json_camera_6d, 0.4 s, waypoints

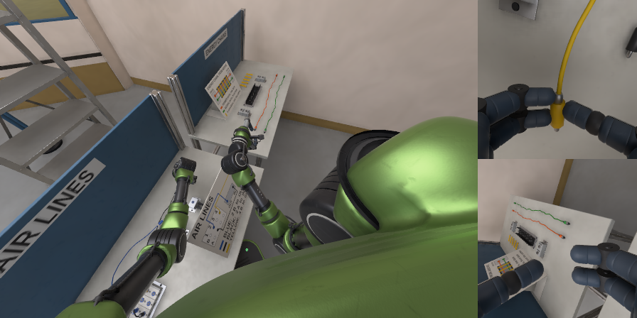R 66 -117 732, 42 -28 87, 17 96 22, 24, tips 0 -21 129, 12 20 130, -12 20 131. L -300 135 961, 9 47 88, -99 -8 14, 7, tips 0 13 127, 12 -10 129, -12 -11 131. Base. Camera 949, 0 -55 -84
{"right": {"position": [0.066, -0.117, 0.732], "rotation": [0.892, -0.058, -0.448, 0.173, 0.960, 0.222], "gripper": 0.024, "thumb": [0.000, -0.021, 0.129], "index": [0.012, 0.020, 0.130], "middle": [-0.012, 0.020, 0.131]}, "left": {"position": [-0.300, 0.135, 0.961], "rotation": [-0.133, 0.877, -0.462, -0.987, -0.077, 0.138], "gripper": 0.007, "thumb": [0.000, 0.013, 0.127], "index": [0.012, -0.010, 0.129], "middle": [-0.012, -0.011, 0.131]}, "base": [0.000, 0.000, 0.000]}

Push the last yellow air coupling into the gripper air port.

{"right": {"position": [0.065, -0.117, 0.733], "rotation": [0.892, -0.058, -0.449, 0.174, 0.960, 0.221], "gripper": 0.024, "thumb": [0.000, -0.021, 0.129], "index": [0.012, 0.020, 0.130], "middle": [-0.012, 0.020, 0.131]}, "left": {"position": [-0.294, 0.143, 0.947], "rotation": [0.188, 0.869, -0.458, -0.923, 0.316, 0.221], "gripper": 0.000, "thumb": [0.000, 0.007, 0.124], "index": [0.012, -0.007, 0.128], "middle": [-0.012, -0.005, 0.127]}, "base": [0.000, 0.000, -0.001]}
